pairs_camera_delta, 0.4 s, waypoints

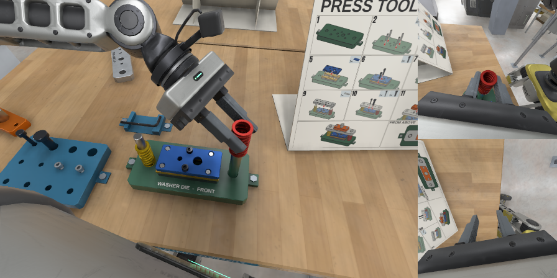R 365 70 181, 0 58 82, 8 81 -58, 41. L 51 -5 309, 71 68 17, -54 69 -49, 30. Base. Head 20 54. Camera 405, 0 -58 -81

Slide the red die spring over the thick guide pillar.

R: position x=+0 y=+0 z=+0 | L: position x=+0 y=+4 z=+5 grip=-10
